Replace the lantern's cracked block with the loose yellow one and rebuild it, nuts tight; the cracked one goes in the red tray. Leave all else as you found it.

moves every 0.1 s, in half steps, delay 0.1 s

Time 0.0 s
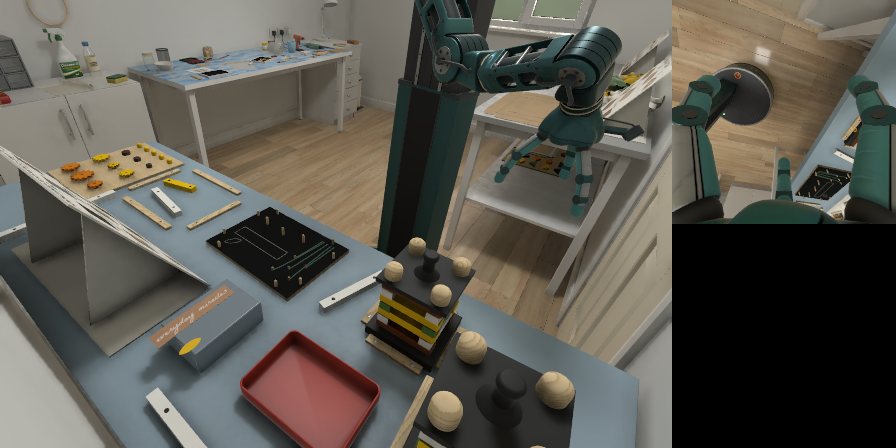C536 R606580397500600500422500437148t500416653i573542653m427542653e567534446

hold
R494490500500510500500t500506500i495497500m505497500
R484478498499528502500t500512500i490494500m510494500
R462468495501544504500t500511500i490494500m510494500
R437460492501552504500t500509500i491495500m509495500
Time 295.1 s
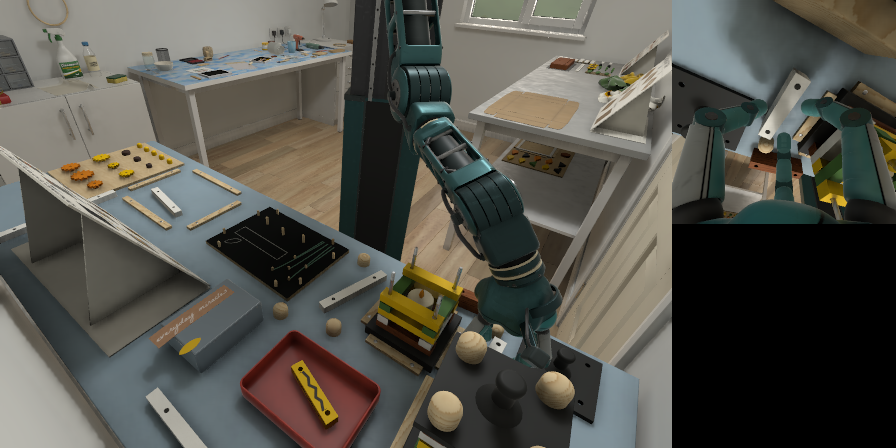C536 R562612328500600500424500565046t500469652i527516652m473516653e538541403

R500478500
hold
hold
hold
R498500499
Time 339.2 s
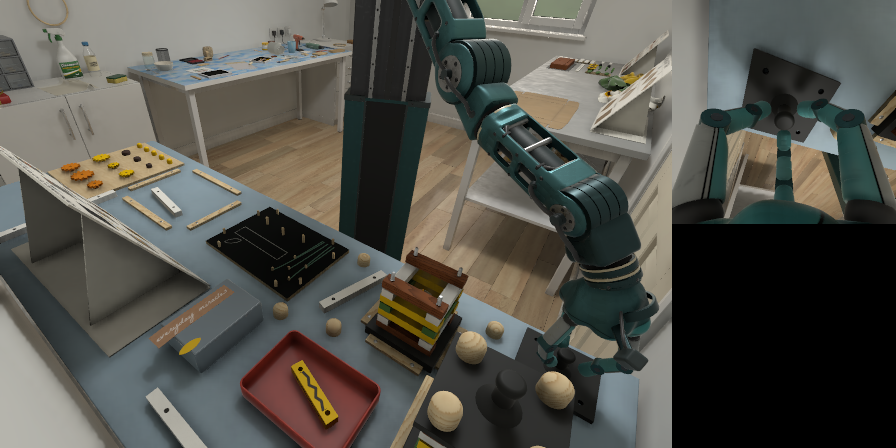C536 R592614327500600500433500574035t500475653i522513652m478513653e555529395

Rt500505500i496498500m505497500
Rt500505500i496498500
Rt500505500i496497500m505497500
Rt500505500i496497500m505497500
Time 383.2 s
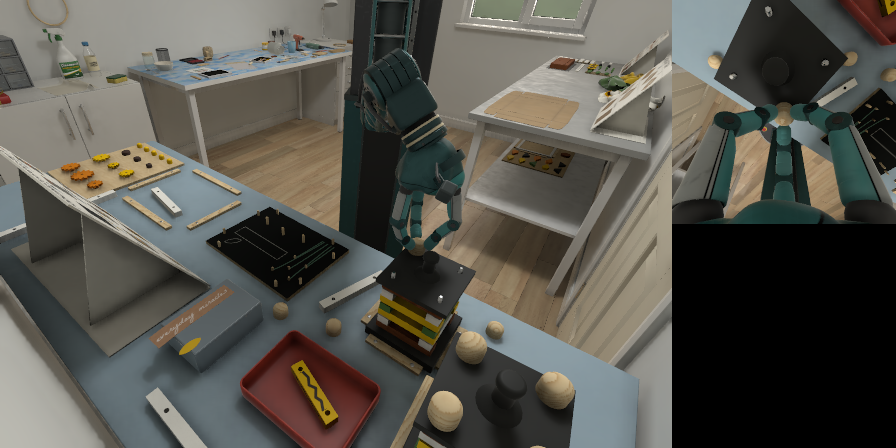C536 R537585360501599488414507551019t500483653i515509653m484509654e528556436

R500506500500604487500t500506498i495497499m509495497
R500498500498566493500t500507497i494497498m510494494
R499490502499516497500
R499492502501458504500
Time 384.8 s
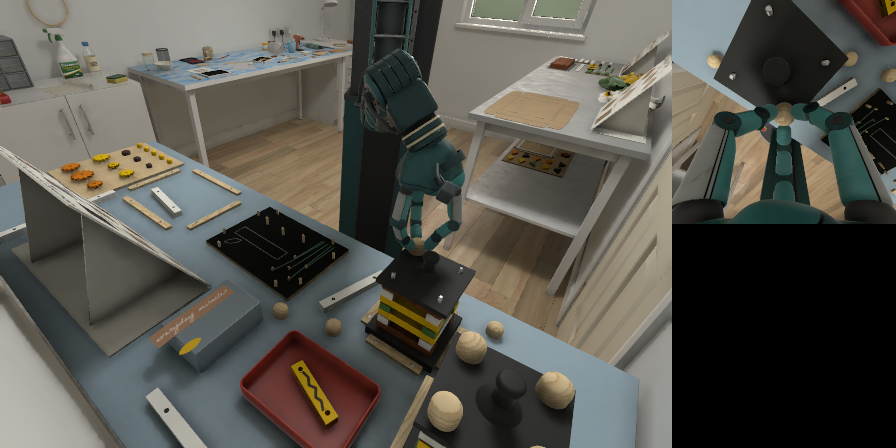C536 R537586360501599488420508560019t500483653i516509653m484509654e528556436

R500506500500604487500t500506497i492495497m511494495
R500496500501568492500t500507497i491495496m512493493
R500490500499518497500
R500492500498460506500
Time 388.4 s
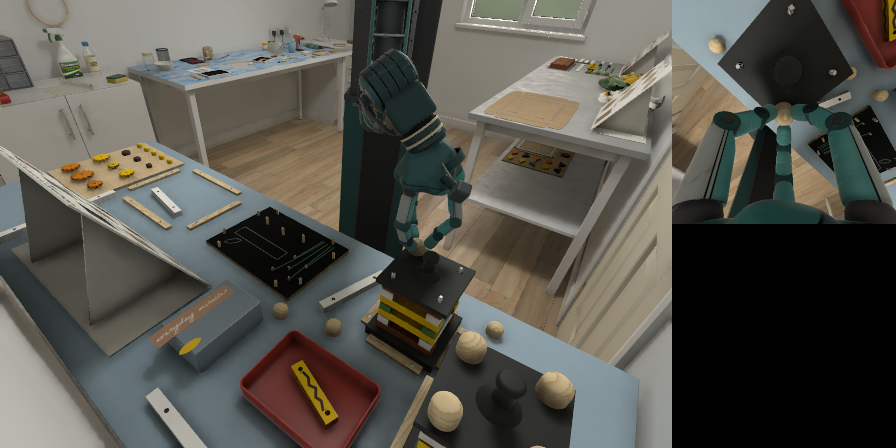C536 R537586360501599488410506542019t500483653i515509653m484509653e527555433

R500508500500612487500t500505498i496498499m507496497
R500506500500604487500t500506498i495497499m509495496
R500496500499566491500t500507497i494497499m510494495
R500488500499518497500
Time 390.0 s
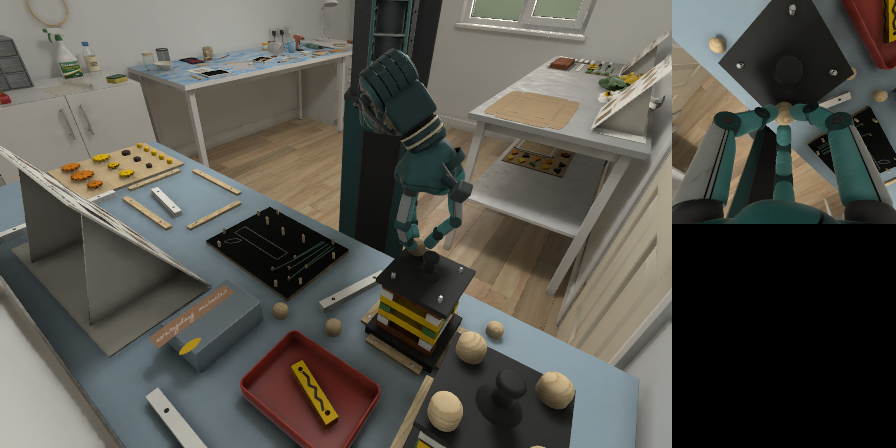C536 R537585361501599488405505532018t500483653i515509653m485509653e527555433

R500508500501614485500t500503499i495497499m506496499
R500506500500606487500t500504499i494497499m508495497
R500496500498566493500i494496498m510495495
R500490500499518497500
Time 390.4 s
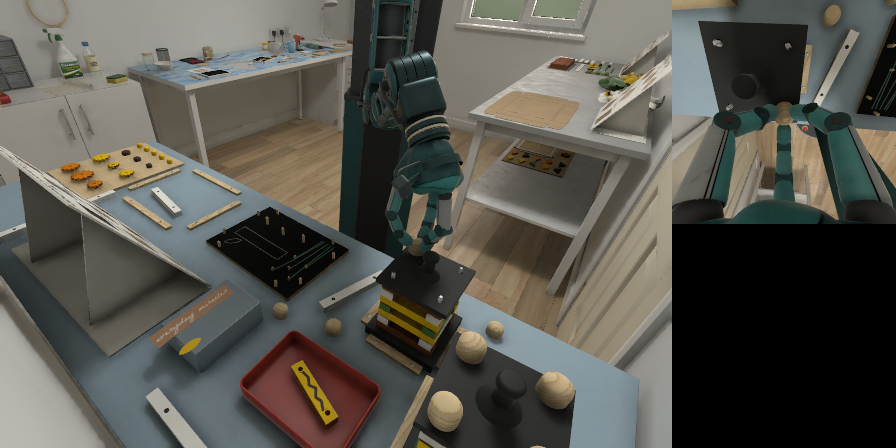C536 R537585361502599488464511593017t500483653i514508653m485509654e529557443

R500492500499460504500t500501500i500500499m500500499
R501496498498414510500t500499500m497502500
R499500497497394514500i503502500m493504502
R499500497497390514500i502501500m497502501
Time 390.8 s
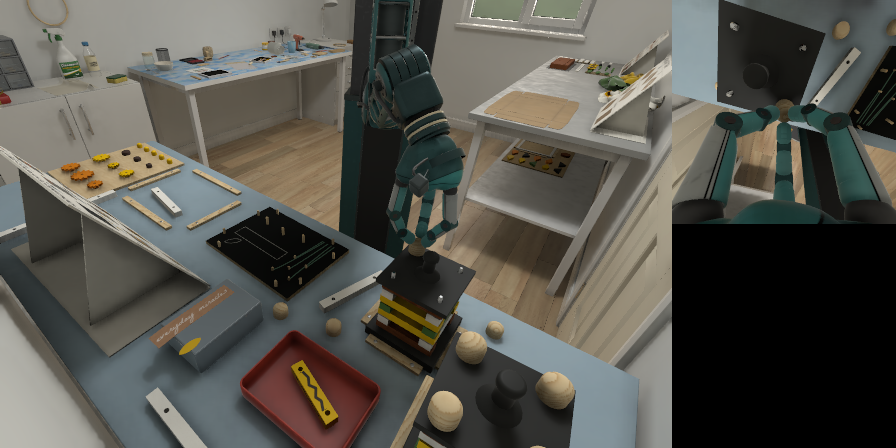C536 R537584361501599488432509572014t500485652i513508652m487508652e529557441

R500498500498388512500m500500501
R501500498500396511500i499500500m502499500
R499510497500436506500
R499516497501484503500
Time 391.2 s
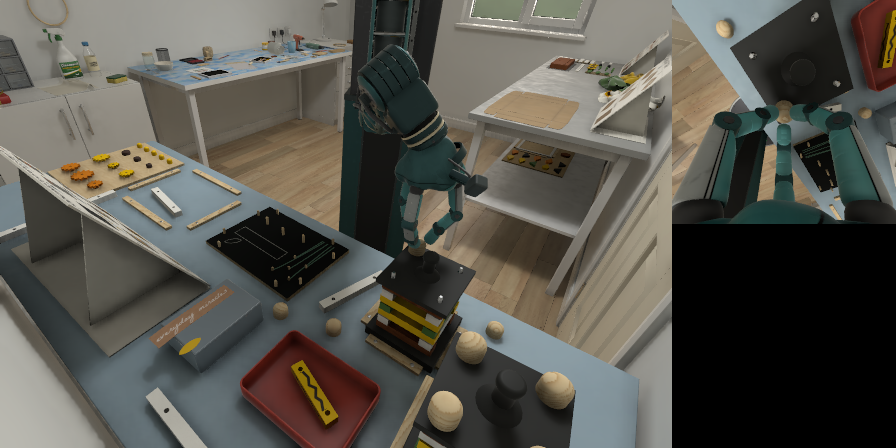C536 R537584360501599487400502504016t500484652i514508652m485508653e526554429

R500512500501542496500
R500510500502588490500i499500501m501499500
R501510498503610486500m502499500
R501510498503614486500t500502500i498499500
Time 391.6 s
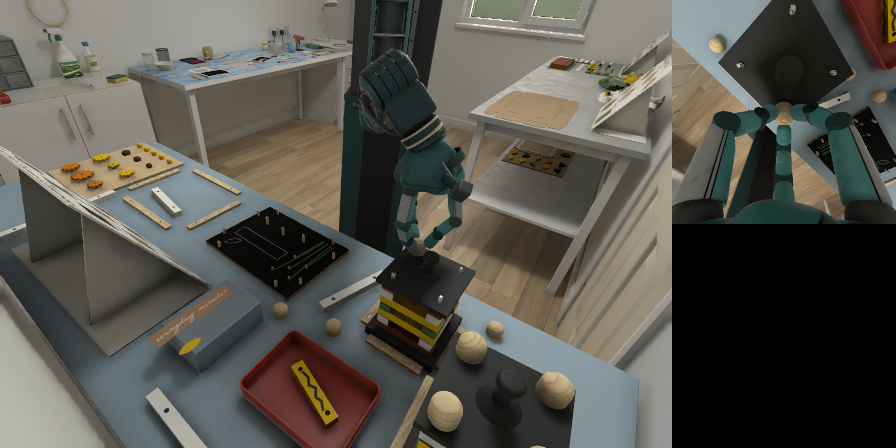C536 R537585361501599488405505532017t500483652i515509653m485508652e527555433

R501508498501614485500t500503500i496498499m504498500
R501506498500606487500t500504500i495497499m505497500
R500498500498568493500t500505499i494497498m506497499
R500492500498518499500
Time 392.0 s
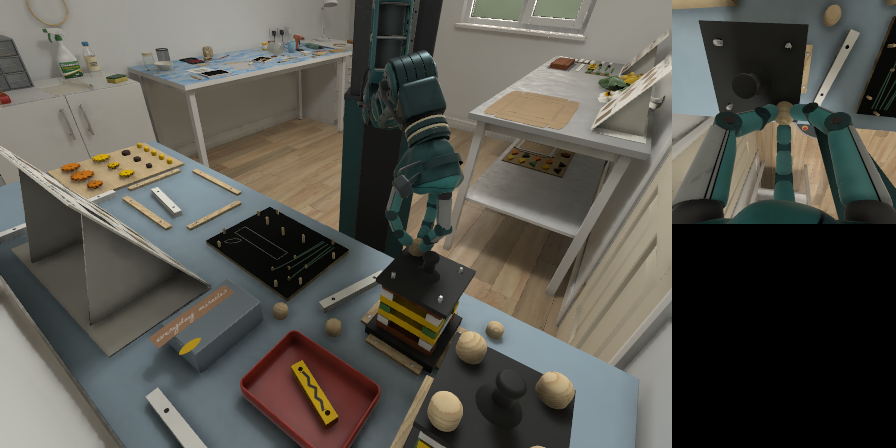C536 R537585361502599488464511593017t500483654i515509654m485508654e529557443

R500492500501460504500
R500496500498414510500t500499499i500500499m499500498
R498500499498394512500t500496499i502501499m496502498
R499500497498390512500t500496500i505503500m493504498
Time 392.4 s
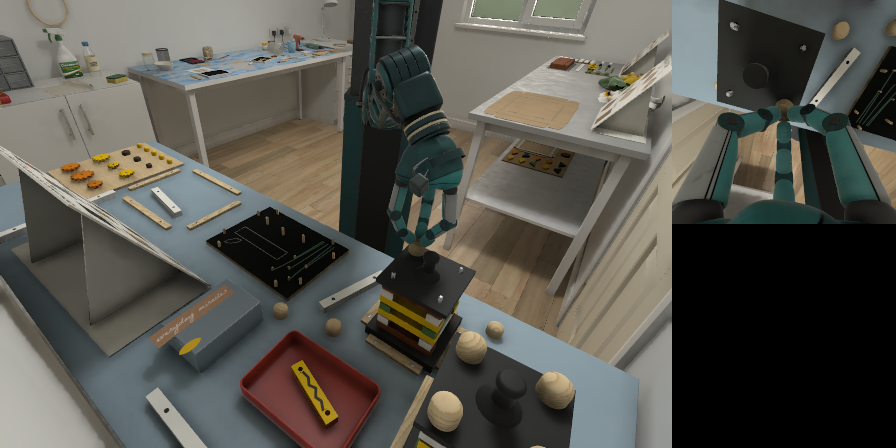C536 R537584361501599488432509572011t500486652i512507652m488507652e529557441

R499500496498390512500t500499500m497502500
R501498498498396512500i501501500m500500501
R501498498499436508500i499499500
R500498500501476503500m502499501
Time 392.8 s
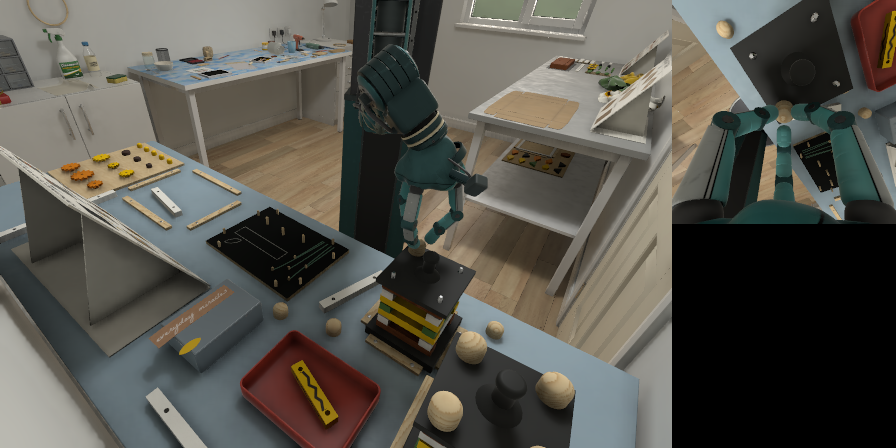C536 R537584361501599487401503510019t500484652i516509652m484509652e526554430

R499500502
hold
hold
hold
hold
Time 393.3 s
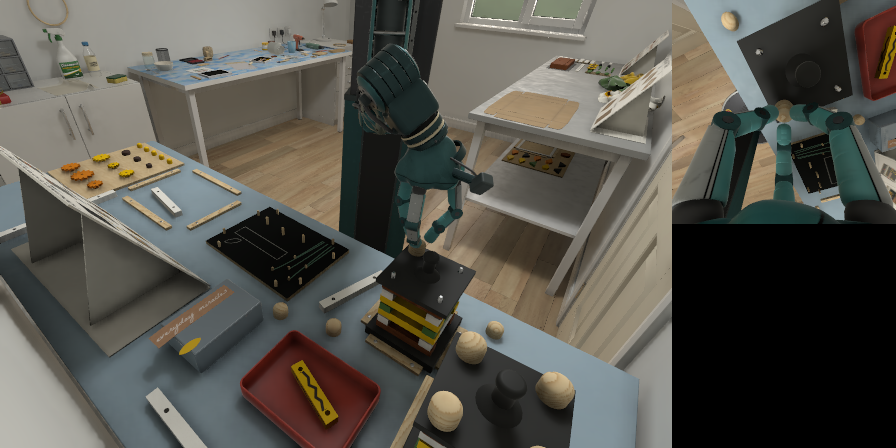C536 R537584361502599488400502500016t500484652i514508652m486508652e526554427

R498502499
hold
R500500500
hold
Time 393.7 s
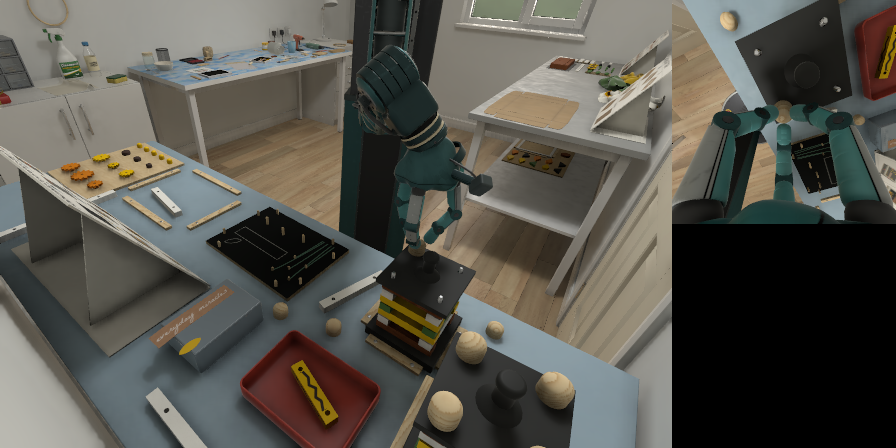C536 R537584361502599488400502500016t500484652i514508652m486508652e526554427

hold
R501510498
R501518498500508500500
R501514498499540496500
R501510498501574492500t500501501i499499501m502499501
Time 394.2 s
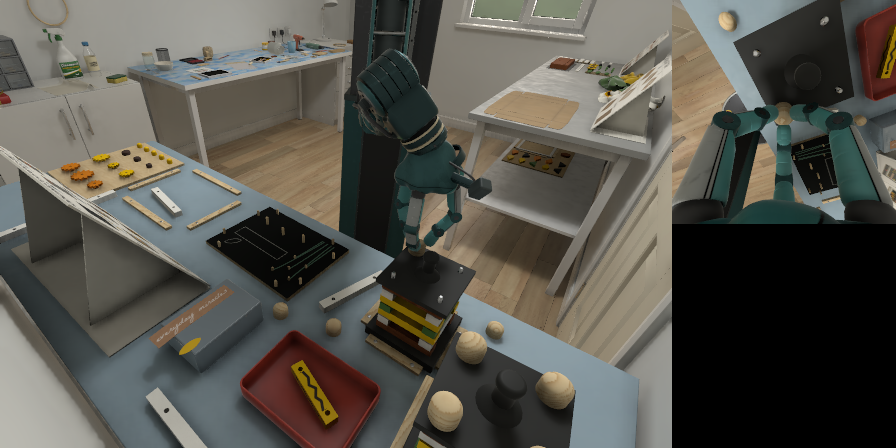C536 R537585360501599488400502502017t500483652i514508652m485508652e526554428

R501510498502590490500t500502501
R501508498502594488500t500504500i497498501m506497499
R500508500500596487500t500505499i496498500m508495497
R500506500500590489500t500506498i494497499m511494494
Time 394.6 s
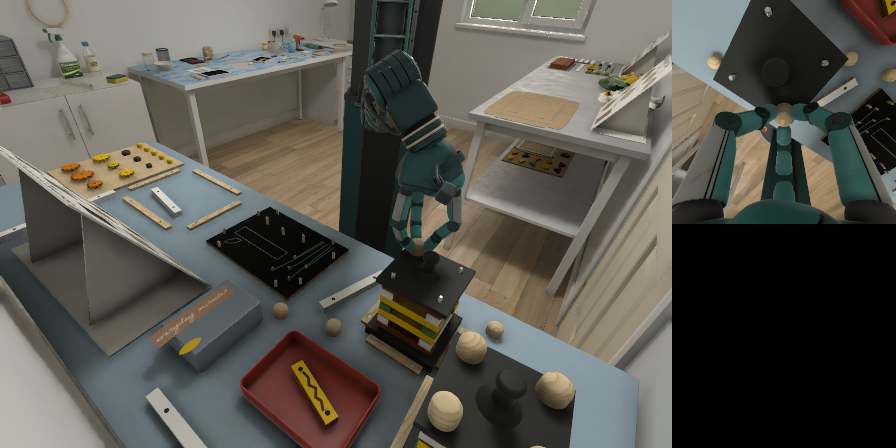C536 R537586360501599488415507551019t500483654i515509653m483510654e528556437

R500498500500556494500t500506497i494496498m513493492
R500490500501514498500
R500492500501464504500
R498498499498426510500t500497500i500500497m497501502
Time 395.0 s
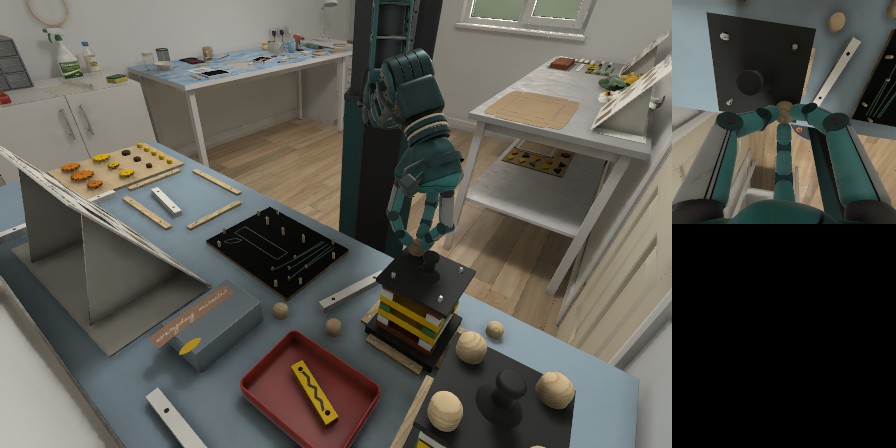C536 R537585361502599488450511586013t500486652i514508654m488507651e529557442

R499500497498410512500i502501497m492505505
R499502497498406510500t500496501i504502497m487507507
R499500497498404510500i502501501m494503503
R501500498498412510500m501499499
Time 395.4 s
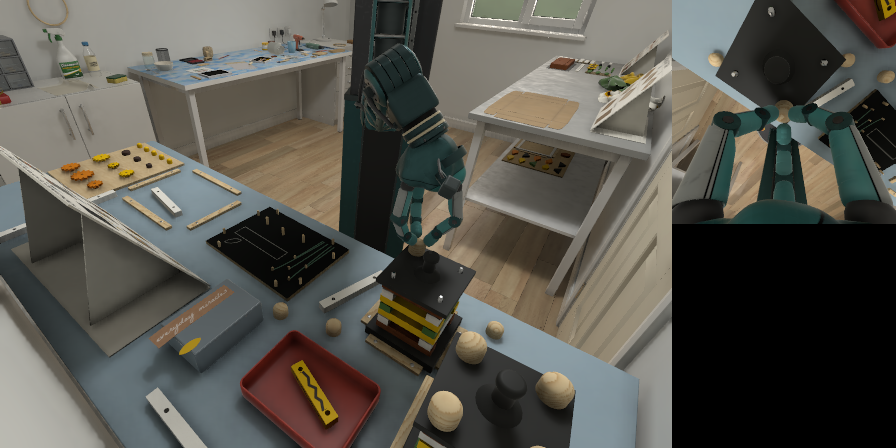C536 R537584361501599488409506541017t500484652i513508650m484509654e527556434

R501508498500446506500m505497497
R501516498502488501500
R500514500502536494500m504498498
R500510500502574490500t500501501i499499501m506497498
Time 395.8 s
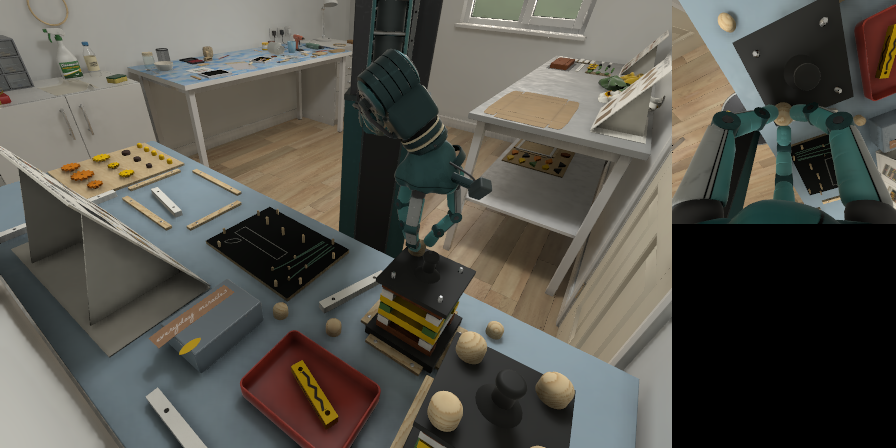C536 R537586360501599488400502502018t500483652i515508652m484509653e526554428

R500508500502592490500t500502501i498499501m508495497
R501508498502596488500t500503501i497498501m511494496
R501508498502598488500t500505499i496497500m512493494
R500506500502590490500t500505498i494497499m514492493
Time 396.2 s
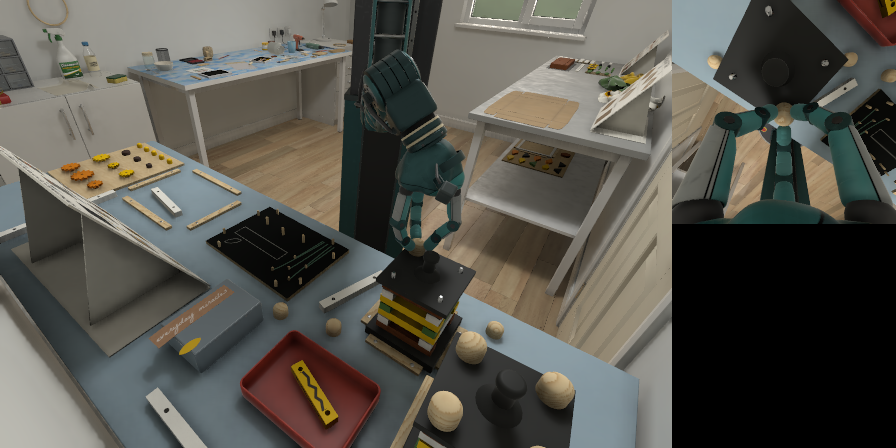C536 R537586360502599488419508558019t500483654i515509653m484509654e528556438

R500500500500556494500t500506497i494496498m515491492
R500492500499516497500
R498492499499468504500t500500499i498499498m498501501
R499496497499428508500t500499499i498499496m496502502
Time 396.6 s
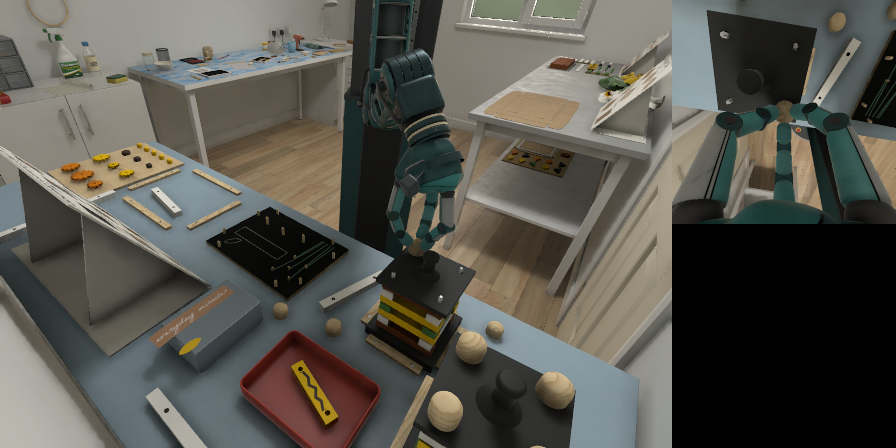C536 R537585361501599488450511586015t500484653i515509654m488507652e529557442

R499500497498410510500t500496500i500500496m491505503
R499500497498406510500t500498500i501501499m495503501
R499498497498406512500t500500501i501501502m500500499
R501500498498414510500
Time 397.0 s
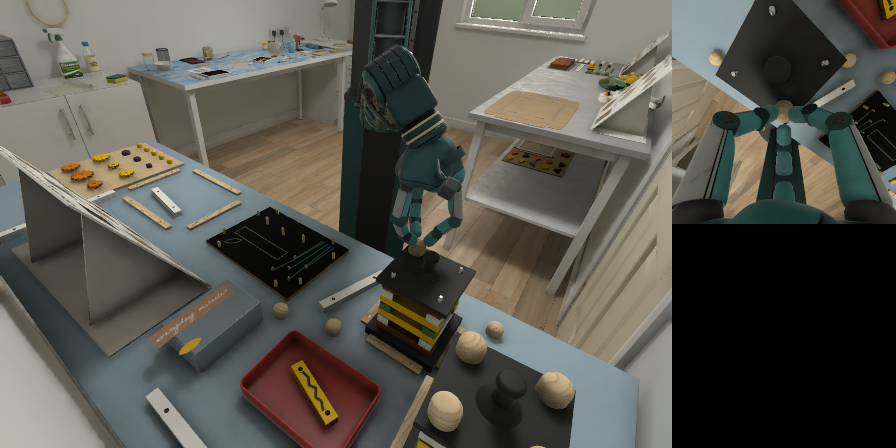C536 R537584361501599488409506540017t500483652i513507650m483510653e527556434

R501510498500446506500m503498499
R499516497502488501500m502499500
R501514498502536494500
R500512500501576492500t500501499m503498501
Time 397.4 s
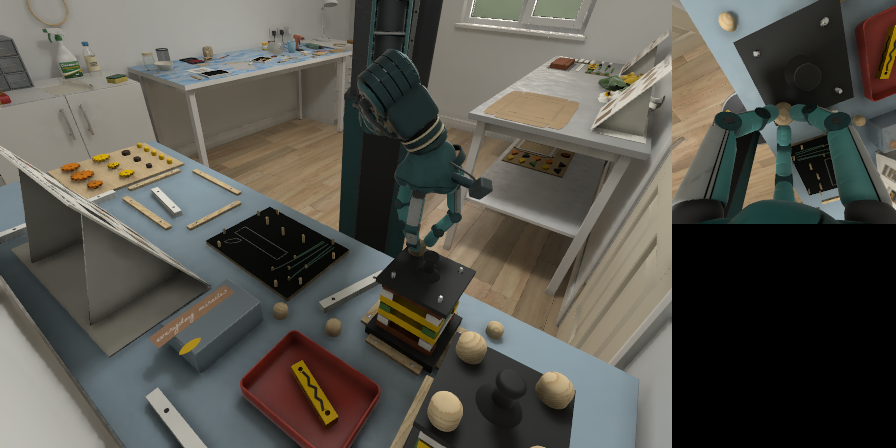C536 R537585360502599488400502501016t500484653i514508653m485509652e526554428

R500510500502594490500m504498501
R501510498502596488500m504498501
R501510496502596488500t500504498i498499499
R501510496500590489500t500506498m503498500
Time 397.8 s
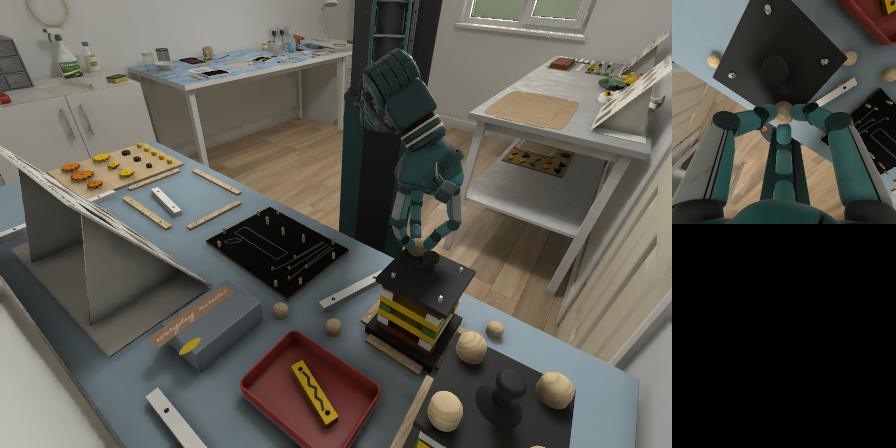C536 R537585361501599488414507551017t500482653i515508653m486508653e528556437

R501500496498558493500
R499492497498516499500
R498492499499468504500t500501500m502499496
R498496499499428508500t500498501i497498499m499500496
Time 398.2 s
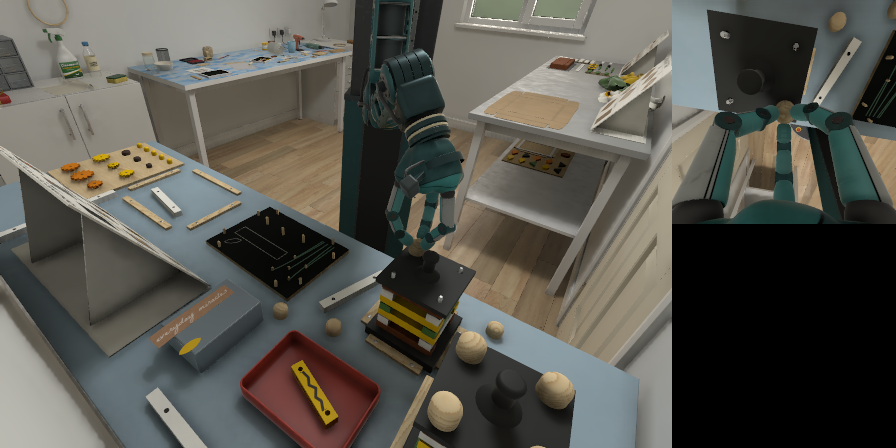C536 R537585361502599488449511585015t500486652i515509653m486508654e529557442

R498498499498410510500t500496502m496502497
R499498497498406512500i499500500m498501499
R501500498498408512500t500499500i501501500m500500501
R501502498498414510500t500501500m501499502
